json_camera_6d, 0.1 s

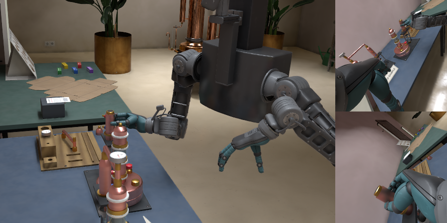R -217 39 1630, -89 12 -44, -46 -27 85, 29, tips 15 23 124, 23 67 125, 7 68 125, -10 43 56. L 225 169 1288, -5 94 35, 99 10 -13, 96, tips 15 12 123, 21 -106 124, 4 -106 125, -13 -107 122. Base. Camera 851, 5 -94 -35
{"right": {"position": [-0.217, 0.039, 1.630], "rotation": [0.021, -0.955, -0.295, -0.458, -0.271, 0.846], "gripper": 0.029, "thumb": [0.015, 0.023, 0.124], "index": [0.023, 0.067, 0.125], "middle": [0.007, 0.068, 0.125], "ring": [-0.010, 0.043, 0.056]}, "left": {"position": [0.225, 0.169, 1.288], "rotation": [0.158, -0.338, 0.928, 0.986, 0.105, -0.129], "gripper": 0.096, "thumb": [0.015, 0.012, 0.123], "index": [0.021, -0.106, 0.124], "middle": [0.004, -0.106, 0.125], "ring": [-0.013, -0.107, 0.122]}, "base": [0.000, 0.000, 0.000]}

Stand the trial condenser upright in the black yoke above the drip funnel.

{"right": {"position": [-0.217, 0.047, 1.633], "rotation": [0.021, -0.955, -0.295, -0.458, -0.271, 0.847], "gripper": 0.014, "thumb": [0.020, 0.058, 0.111], "index": [0.022, 0.050, 0.119], "middle": [0.006, 0.051, 0.117], "ring": [-0.010, 0.043, 0.056]}, "left": {"position": [0.224, 0.169, 1.288], "rotation": [0.158, -0.338, 0.928, 0.986, 0.105, -0.129], "gripper": 0.096, "thumb": [0.015, 0.012, 0.123], "index": [0.021, -0.106, 0.124], "middle": [0.004, -0.106, 0.125], "ring": [-0.013, -0.107, 0.122]}, "base": [0.000, 0.000, 0.000]}
